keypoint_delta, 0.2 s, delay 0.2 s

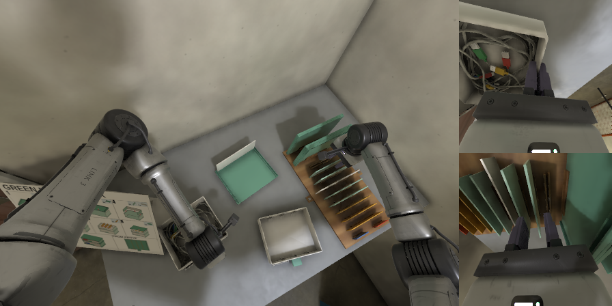R 386 693 286, 0 100 -1, -45 0 89, 30. L -57 717 1, 1 100 0, 57 0 -82, 3. Base. Head 17 66. Camera 815, 0 91 41, 100 0 0

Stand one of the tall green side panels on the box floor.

R500513500501501501501500501 L501499500496501504501501496 B500500500
